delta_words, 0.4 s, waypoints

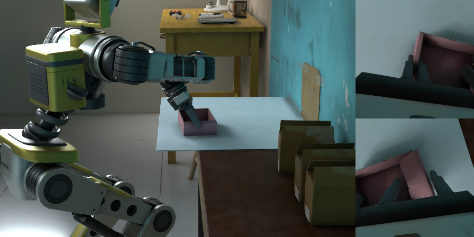R 63 584 1987, 52 84 -13, -6 -11 -99, 70. L 51 600 2141, 57 82 6, 11 0 -99, 9. Base. Camera 631, 0 28 96, 100 1 0

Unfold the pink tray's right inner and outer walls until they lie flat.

R right 8 down 4 near 17 tipnear 8 ccw 9 tipleft 4 L left 1 down 3 tipaway 0 close 2 B500500500
